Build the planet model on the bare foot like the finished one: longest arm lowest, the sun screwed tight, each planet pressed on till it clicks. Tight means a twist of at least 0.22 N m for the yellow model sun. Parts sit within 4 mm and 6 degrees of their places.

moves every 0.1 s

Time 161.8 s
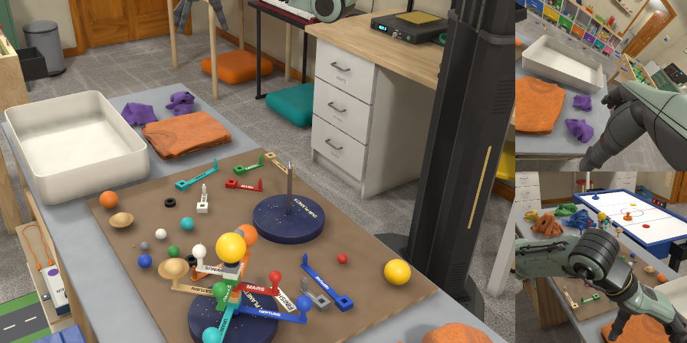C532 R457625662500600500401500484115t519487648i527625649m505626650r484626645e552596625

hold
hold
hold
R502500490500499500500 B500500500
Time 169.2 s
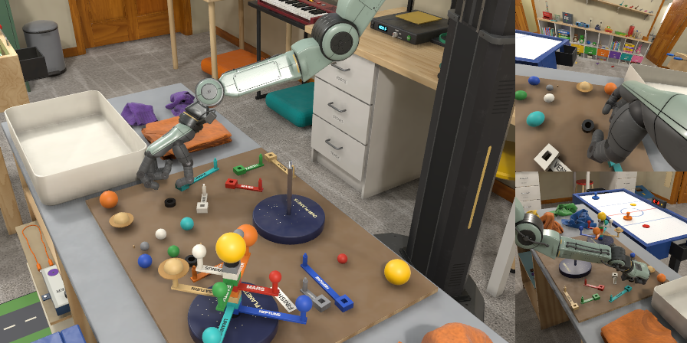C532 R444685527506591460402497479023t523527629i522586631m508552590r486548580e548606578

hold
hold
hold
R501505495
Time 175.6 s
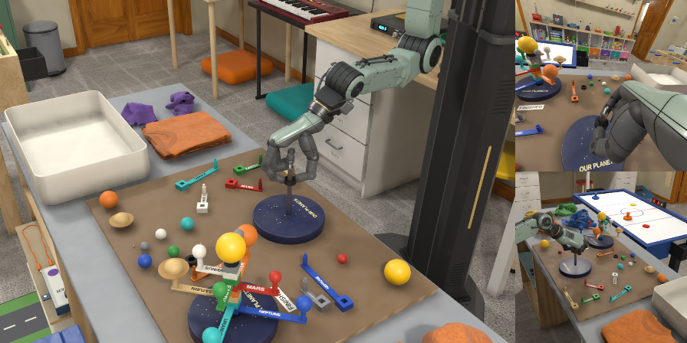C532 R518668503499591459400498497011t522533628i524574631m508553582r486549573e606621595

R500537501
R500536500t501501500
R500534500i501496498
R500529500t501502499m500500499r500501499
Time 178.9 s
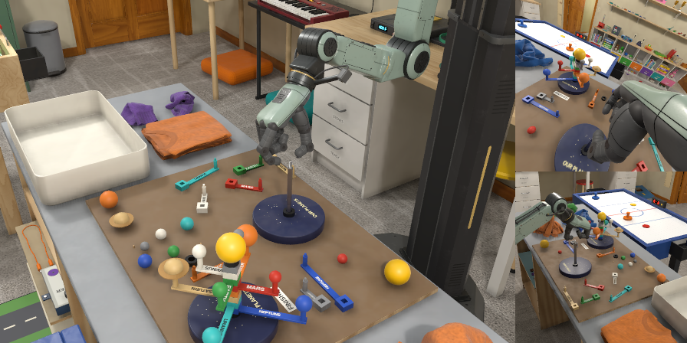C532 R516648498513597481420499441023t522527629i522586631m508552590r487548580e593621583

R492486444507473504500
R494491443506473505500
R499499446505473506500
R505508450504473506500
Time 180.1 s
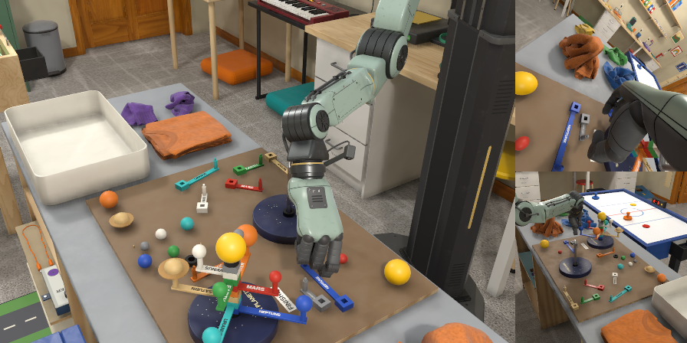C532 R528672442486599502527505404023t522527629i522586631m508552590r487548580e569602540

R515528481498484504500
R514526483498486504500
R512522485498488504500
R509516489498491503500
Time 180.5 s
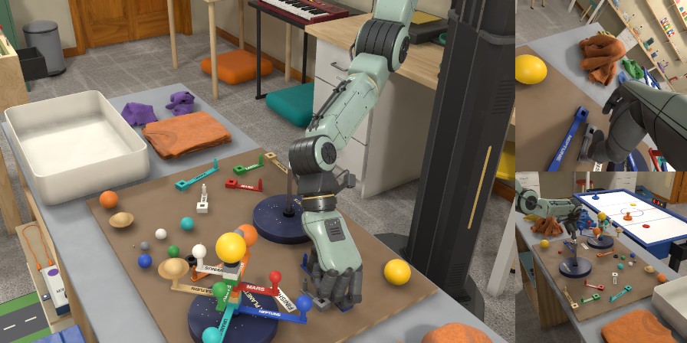C532 R534683433481598496547506412023t522527629i522586631m508552590r487548580e566594530

R505508495
R501502500499499500500
hold
hold
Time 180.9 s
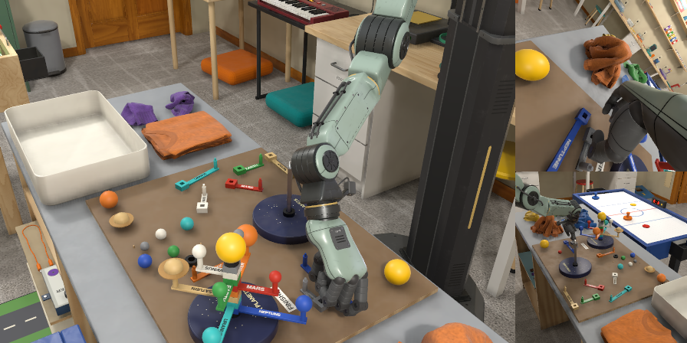C532 R535685432480598494551505414023t522527629i522586631m508552590r487548580e566592527

R500500500500500500500
hold
R504503502
R508507506
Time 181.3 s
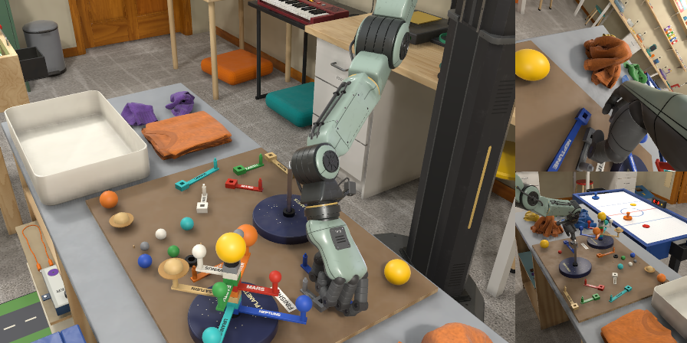C532 R535686432480598494551505414023t522527629i522586631m508552590r487548580e566592528

R511510508
R512512507
R510513505
R506512503
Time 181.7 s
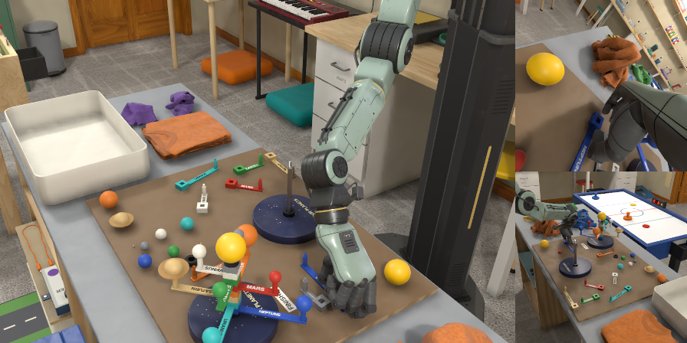C532 R540691435480598494551505414023t522527629i522586631m508552590r487548580e569596531

R502507501
hold
hold
Rt500502501i500497500
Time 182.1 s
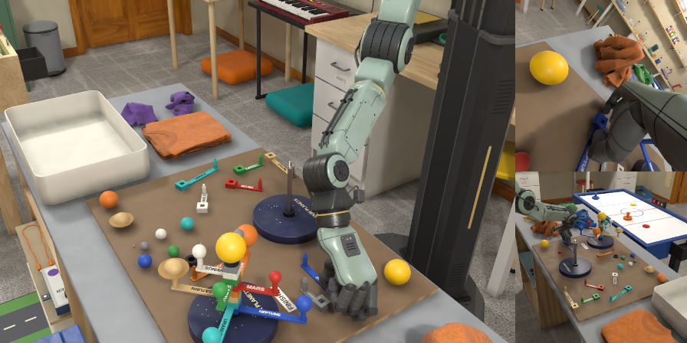C532 R541692436480598494551505414023t522527628i522586631m508552590r487548580e569596530

Rt501505501i501494500
R500501501t500509500i501491500
Rt501510500i501495500
Rt500508500i500495500
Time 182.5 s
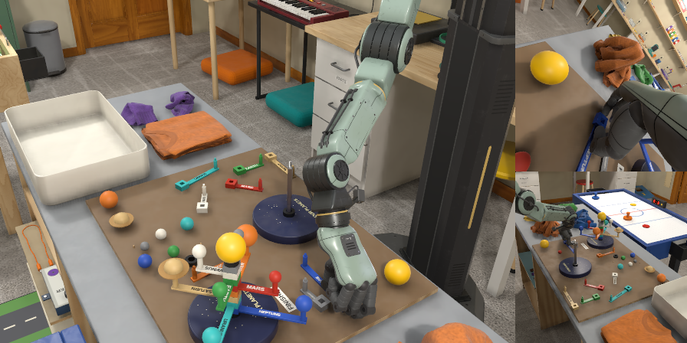C532 R541692436480598494551505414010t522536628i523578631m508552590r487548580e569596531

Rt500495500i500498499
Rt501496499i501495497m500500497r500500498
Rt501501498i501492496m500500496r500500496
R500498500t501505499i501492497m500500496
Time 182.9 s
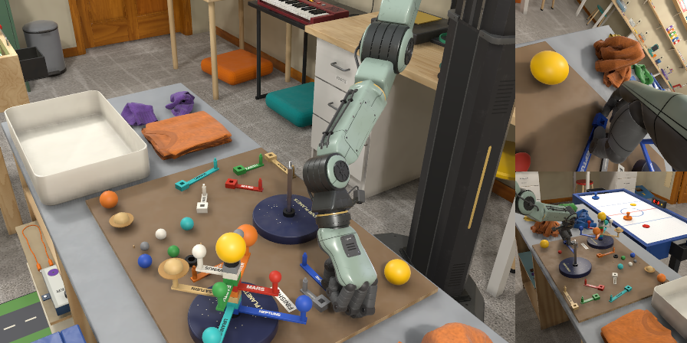C532 R541692436480598494551505414011t523534627i524575629m508552586r487548577e569596531

R500492500t501507498i502491497m500500496r500500496
R500486500t500506498m500500496r500500497
R500483500t499503499i501493498m500500496r500500497
R500486501t499501500i500495499m500500496r500501497
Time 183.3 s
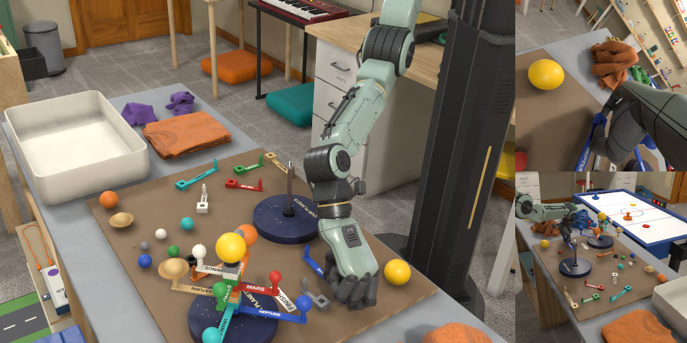C532 R541686436480598493551505414010t523535628i524575631m508553581r487548573e571599534

R500493500i500494498m500500496r500501497
Rm500500497r500501497
Rm500501497r500501497
Rr500501498
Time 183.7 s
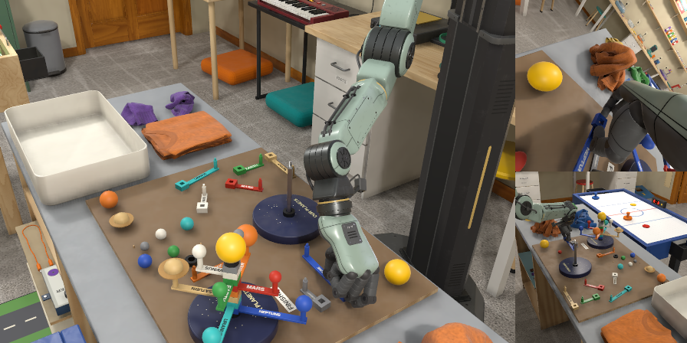C532 R541686436480598494551505414010t523535629i524575631m508553577r486550569e572600535

R501499501500502500500
R505497504500506500500r500502499
R510495508501511500500
R514492512501517501500
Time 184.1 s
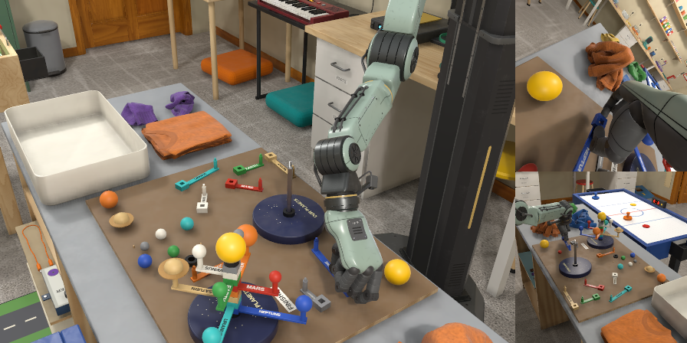C532 R544684438479598497539506408011t523535629i524575631m508554576r486552568e575604539

R517491514501522501500t499503498i501494497
R517494513500524500500t499504498i501493497
R515498511500524500500t500505497i502491496
R510510508501522500500t500506497i502490495
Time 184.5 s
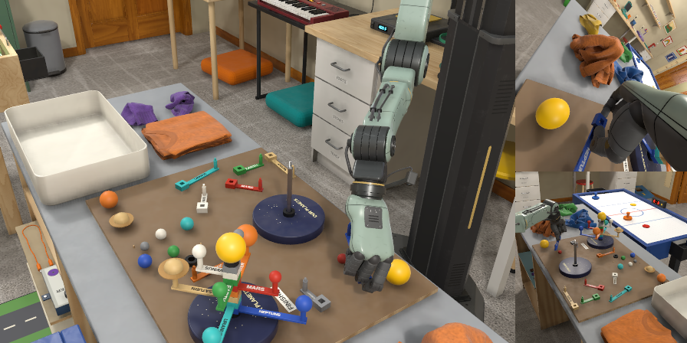C532 R550682444479598504509506401010t523535628i524575631m508554576r486552568e586612550

R503522503501519500500t500507497i502489495
R500525500500513500500
R501520499500505500500
R500511500
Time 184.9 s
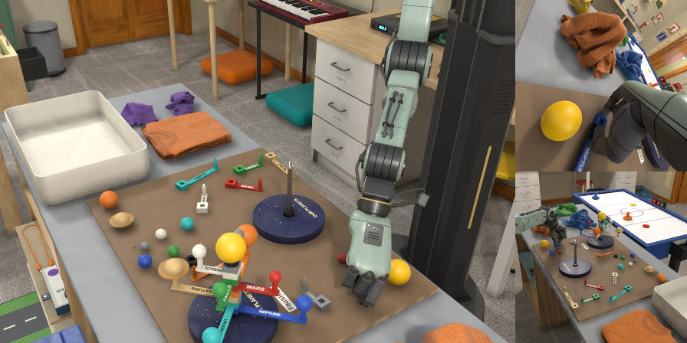C532 R551692445481598509489507401010t523535628i524575631m508554576r486552568e588612549

Ri502490495
Rt499504498i501492496
Rt499502499i501493497m500501499
Rt499501499i501495497
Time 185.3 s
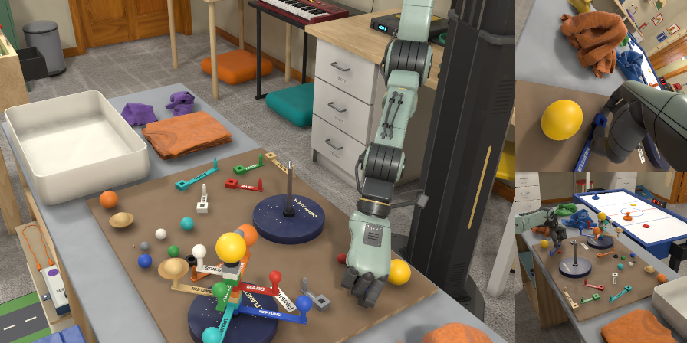C532 R551692445481598509489507401010t523535629i524575631m508554576r486552568e588612549

Ri501498499m501500500
Rt500500499i500500501m500499501
Ri500501500
Rt500499500
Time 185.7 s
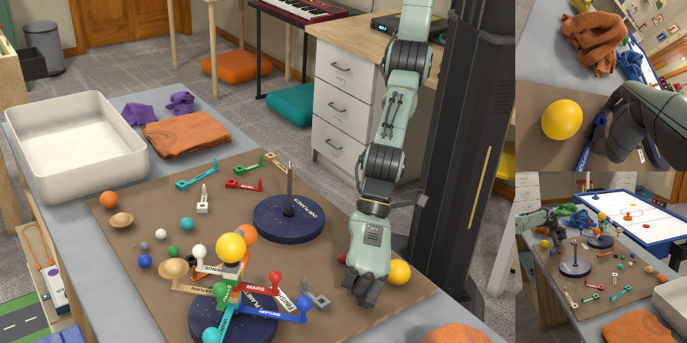C532 R551692445481598509489507401012t523534628i524577631m508553576r486552568e588612549

Rt500499500i500501499
Rt500497500i499502500
Rt500494500i499507500m500500502r500499502
Rt500492501i499508500m500499507r500498506
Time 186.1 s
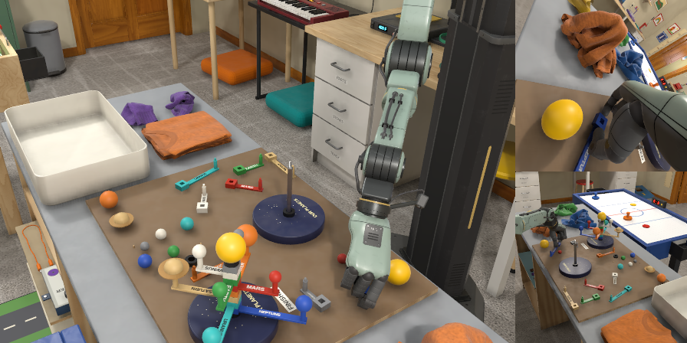C532 R551692445481598509489507401019t523529628i523582631m508553578r486551569e588612549

Rt500496500m500498509r500499506
Rt499500500m500499508r500499507
R500494500t500501500m500500506r500499506
R500485500t500501500r500498505
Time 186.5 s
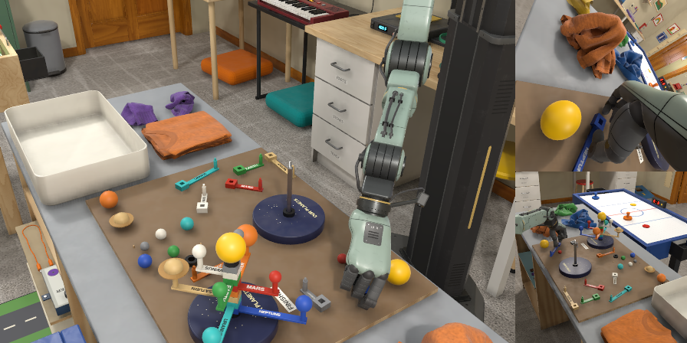C532 R551690445481598509489507401022t522527629i522586631m508552588r487549578e588612549

R498482500499501495500m500501502
R495484501498501487500i500499500
R491490502498501480500
R488498503497501476500
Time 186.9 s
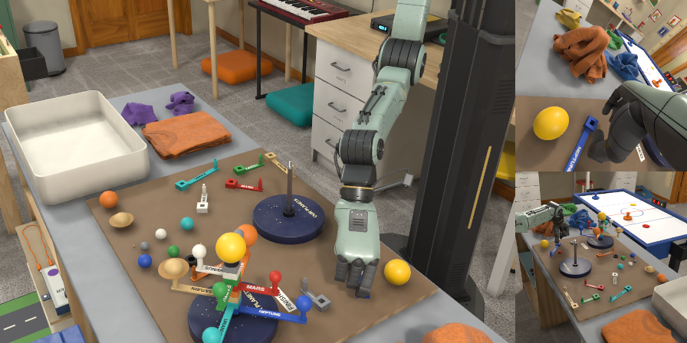C532 R549685445503600506489507401022t522527629i522585631m508553589r487548579e584611549

R489502503496501475500
R490502502496502477500
R492501502497502481500
R494501501498501487500
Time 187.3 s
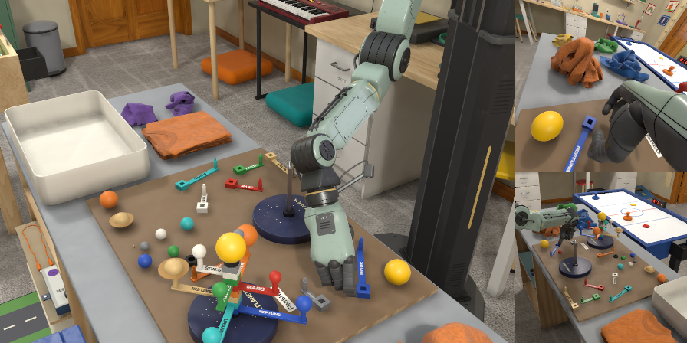C532 R547685446534594501489505401022t522527629i522585631m508553589r487548579e572606545

R497501501499501493500
R499500501
hold
hold
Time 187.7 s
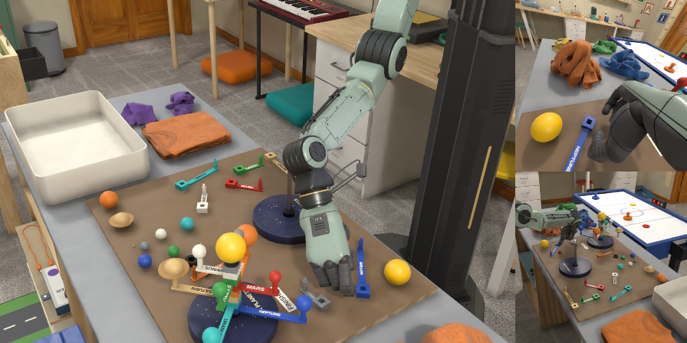C532 R546685446538593500488505401022t522527629i522585631m508553589r487548579e570604544

R506504499500499500500
R511508498
R513511497500499500500
R513513497
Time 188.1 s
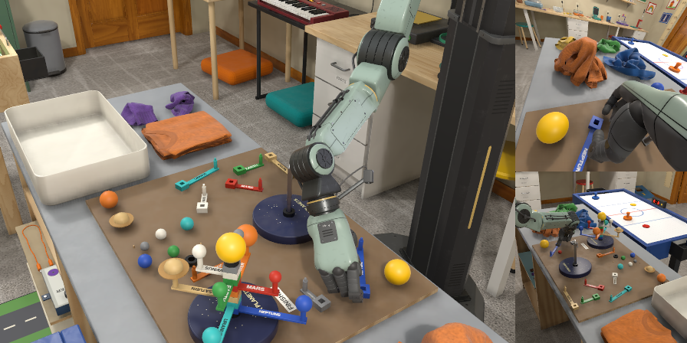C532 R551689445538593501490505401022t522527629i522585631m508553589r487548579e571604543

R509512499
R505510500
R502505500
hold
hold
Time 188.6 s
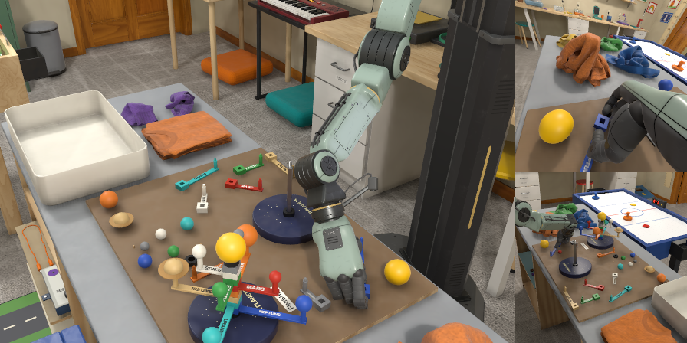C532 R553692445538593501490505401022t523528628i522585631m508553589r487548579e571604541

Rt500503501i501496500
Rt500506501i501493500
Rt499510500i501490500
R501502500t499509500i500495500
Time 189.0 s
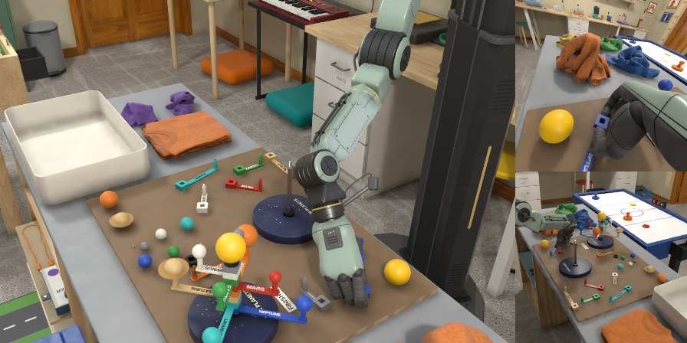C532 R553692445538593501490505401011t523535629i523577631m508553589r487548579e571604541

Rt499500500i500499499
Rt500498499i501496497m500500498r500500498
Rt500501498i501492496m500500496r500500496
Rt500504498i501492496
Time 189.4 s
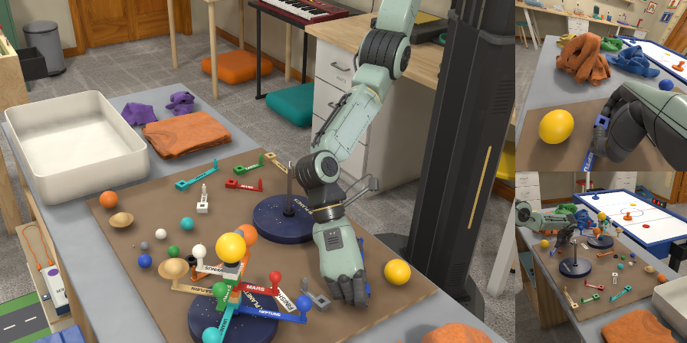C532 R553693445538593501490505401010t523535627i524576630m508553586r487548576e571604541

R500497501t500506498i501491497m500500496r500500496
R500491501t500507498i502490497m500500496r500500497
R500486500t500504499i501492498m500500496r500500497
R500483499t500501500i501495498m500500496r500501497
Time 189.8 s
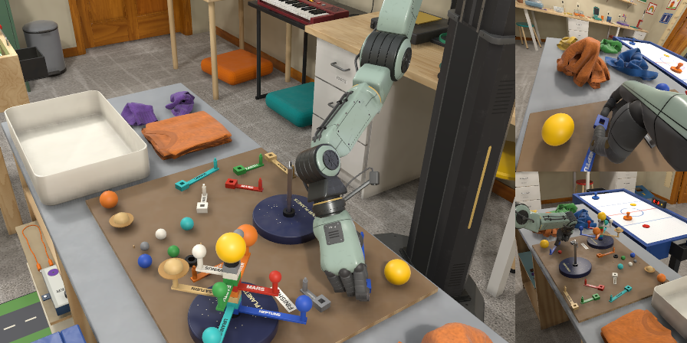C532 R553688445538593501490505401010t523535628i523575631m508553581r487548572e572605543

R500487500m500500496r500501497
R500494500m500500497r500501497
Rt499502499m500501497r500501497
hold
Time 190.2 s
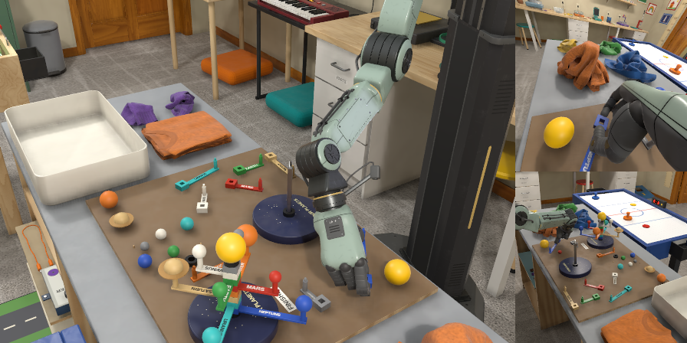C532 R553686445538593501490505401010t523535629i524576631m508554577r486550568e573606544

hold
R499491502500504500500r500502499
R498483505500510500500
R495480511500514500500
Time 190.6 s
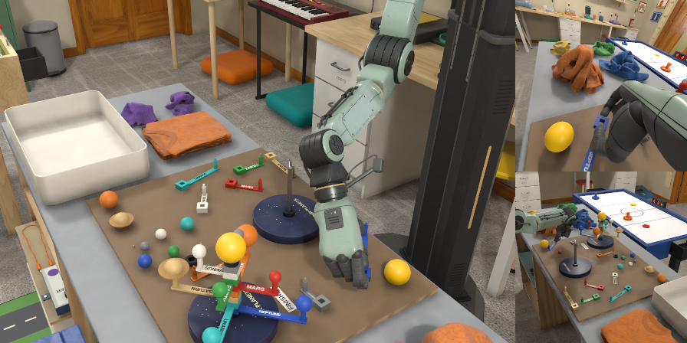C532 R552682446538593498483505402010t523535629i524576631m508554576r486552567e576609549

R492478515500516500500t500503498i501494497
R491477518500518500500t500504498i501493497
R488477524500520500500t500505497i501492496
R485475529500522500500t501506497i502491496
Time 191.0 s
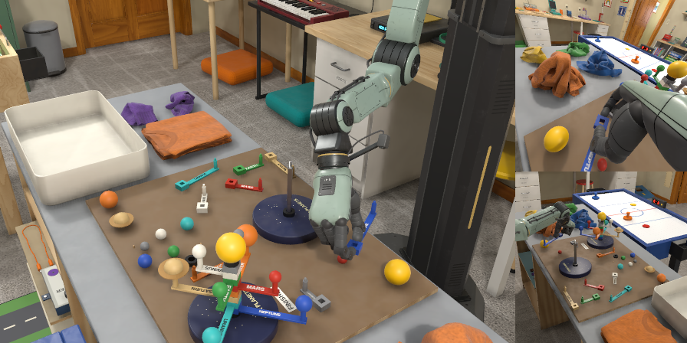C532 R547670455535593486452504412010t523535628i523576631m508554576r486552567e584616562

R483473532500525500500t501507497i502490496
R481471535500527500500
R480470536500527500500t500507497i501490495
R480471536500528500500m500500499
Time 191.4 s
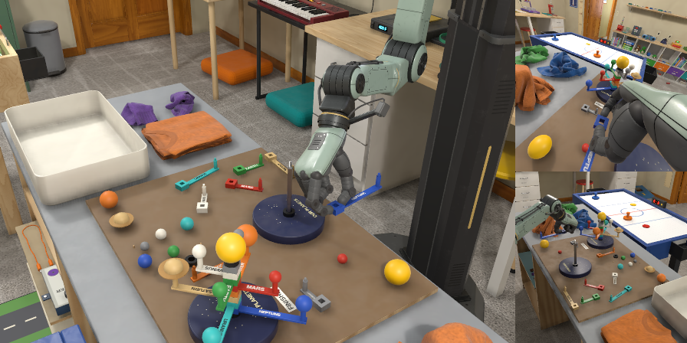C532 R538657470526592472421504439010t523536628i523575631m508554576r486552567e592620576

R480475537500528500500
R480479537501528500500
R479483538501528500500
R478488539501528501500
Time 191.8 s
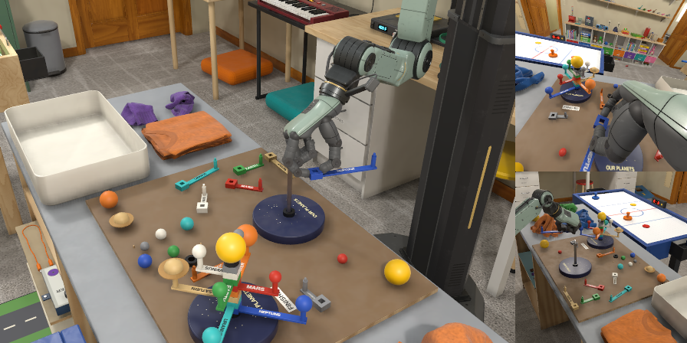C532 R528648486512592463402503478010t523536628i523575631m508554575r486552567e598621584

R478494539501528501500
R479500537501527500500
R483503531501522500500
R487505523501516500500
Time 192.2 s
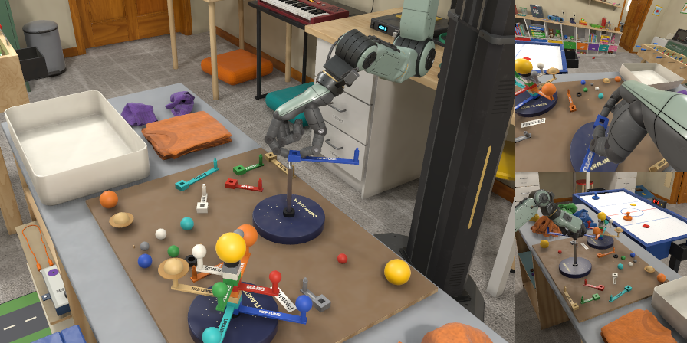C532 R519647501497592461401503515010t523536628i523575631m508554575r486552567e601621588

R492504513501510500500
R497502505t500505498i502491496
Rt500504498i502492496
Rt499501499i501495498
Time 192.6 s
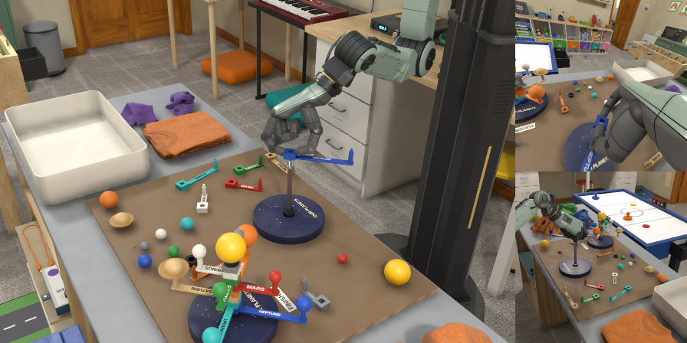C532 R518648504495592462402503521010t523535628i524575631m508554575r486552567e601621589

hold
R500503499501501501500
R501508499501503501500
R501512499
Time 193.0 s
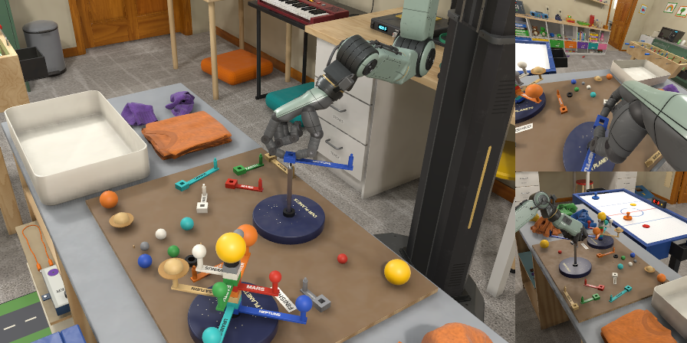C532 R518651503493593463403502523010t523535628i524575631m508554575r486552567e601621589

R500514500500501501500
R500516501
R500517500500500500500
R500523500
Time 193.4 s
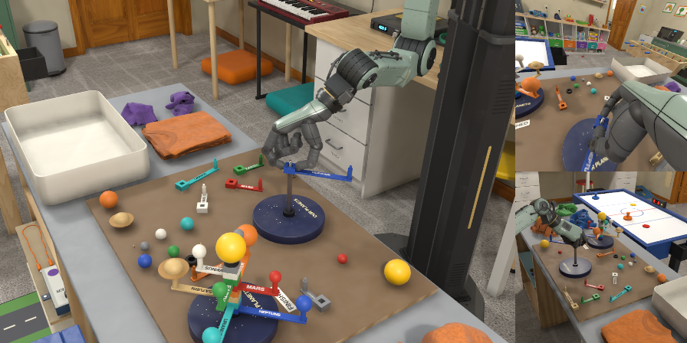C532 R518658503493593463403502523010t523535628i524575631m508554575r486552567e602621590

R500531500
R500535500
R500535500t500503499i501494497
R500535500t500504498
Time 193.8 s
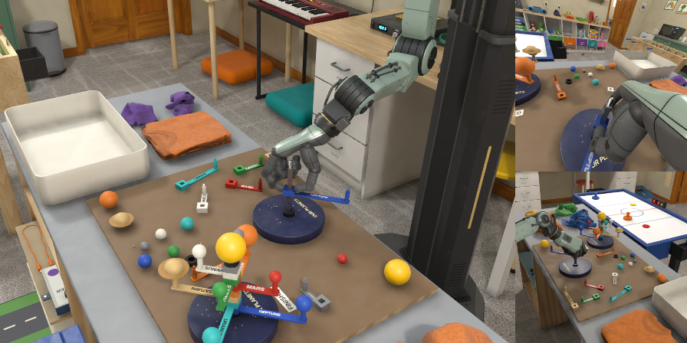C532 R518674503493593463403502523010t523535629i524575631m508554575r486552567e603621591

R500534500t500503499
R500526500t500504498i501493497
R500516500t500505498i501492496
R500508500i502491496
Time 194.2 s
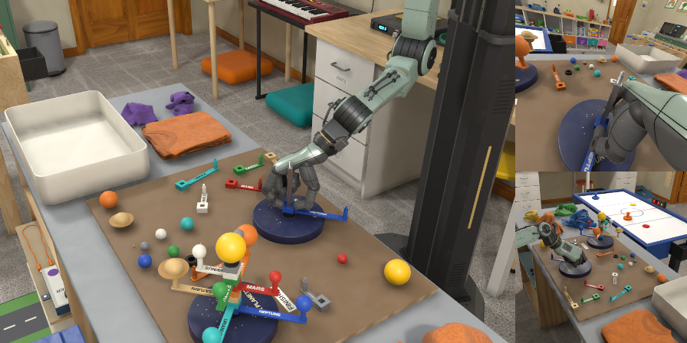C532 R518684503493593463403502523010t523535628i523575631m508554575r486552567e602621591

R500503500t500503498i501494497
Rt500502499i501495497
Rt500503499i501494497
Ri501493497
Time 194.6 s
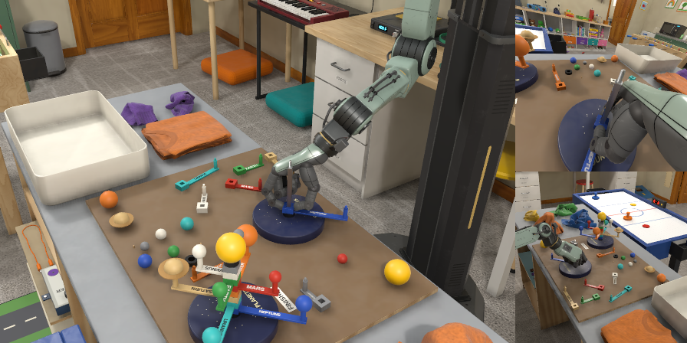C532 R518684503493593463403502523010t523536628i524576631m508554575r486552567e602621591

Rt500502500i500496499
Rt500499500i500500501
Ri500501500
Rt500499500
Rt500499500i500501499
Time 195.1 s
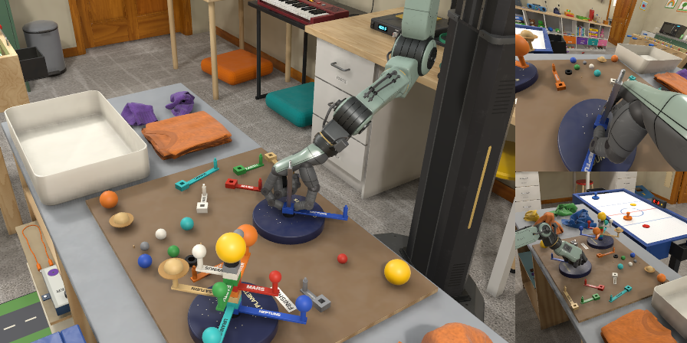C532 R518684503493593463403502523012t523534628i523577631m508554575r486552567e602621591

Rt500498500i500502499
Rt500493502i499506500m500500501r500499501
Rt499490502i499508500m500499507r500498506
Rt499490501r500497508
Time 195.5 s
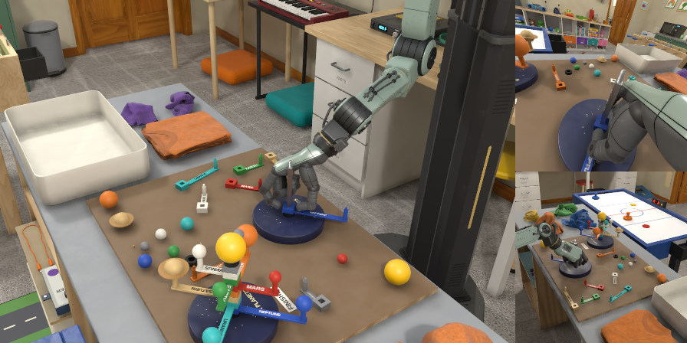C532 R518684503493593463403502523020t523529629i523583631m508553578r487551569e602621591

Rt499493500m500500507r500497508
R501495502t499496500m500500507r500499506
R501485506m500500506r500500504
R500475516501497500500t500503500i500499499m500500504
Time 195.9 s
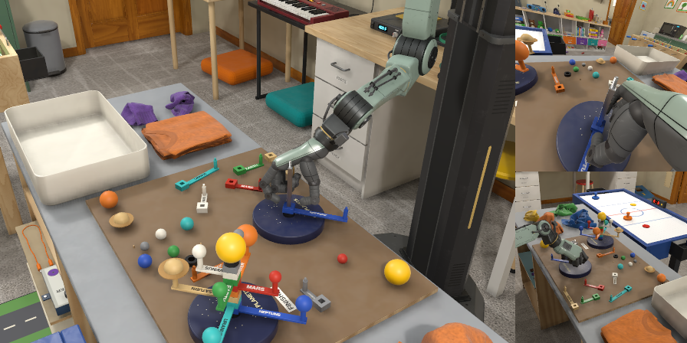C532 R518680505493593463403502523028t522522629i522586631m508553588r487548579e603621592

R498470529502493499500t500505500
R495469537503490499500t500505500m500500501r500500501
R493472540504488499500
R491475540505488499500
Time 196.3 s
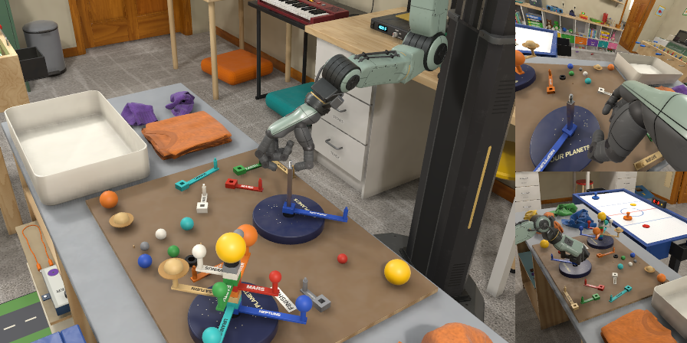C532 R517668520499594467400503509022t522527629i522585630m508553589r487548580e611620598

R488478538505487500500
R486480537505486500500
R482484534506486500500
R472492529506485501500
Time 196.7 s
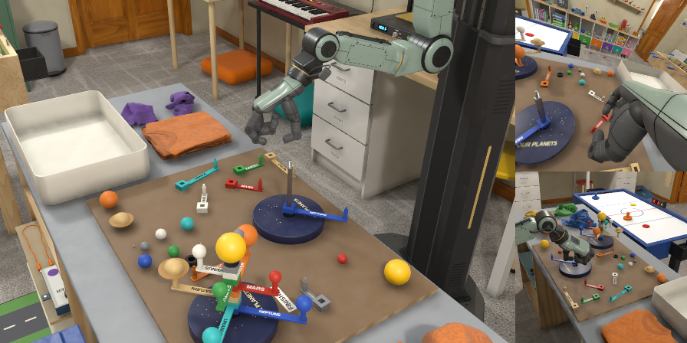C532 R509659538506597475401503486022t522527629i522585630m508553589r487548580e613620595

R464500525507483501500
R456508518507482501500
R448516511507482501500
R447521505507483502500
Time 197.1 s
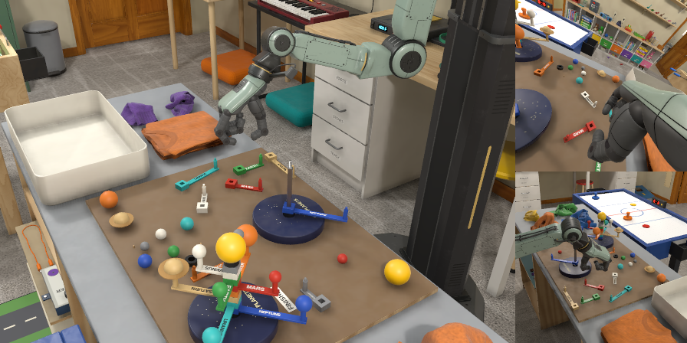C532 R488664546510599487409504459022t522528629i522585630m508553589r487548580e594621588

R449523501506485503500
R453523498505487503500
R458521497504488503500
R460520498504489503500
